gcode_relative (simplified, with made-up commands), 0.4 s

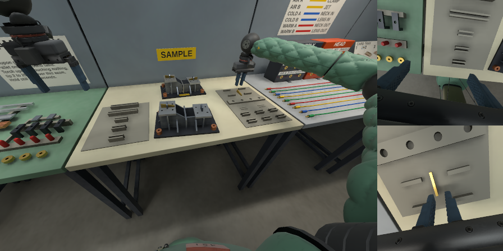R 833 -435 64, -1 0 -100, -4 100 0, 20. L 572 311 214, 0 0 -100, -4 -100 0, 110. Camera 143 -13 388, 73 -12 -67, -16 -99 0

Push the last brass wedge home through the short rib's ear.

T1 G91 G1 X2.9 Y-7.1 Z-21.1 A-0.2 B-0.1 C1.3 S19.7
T2 G91 G1 X0.2 Y-0.6 Z0.1
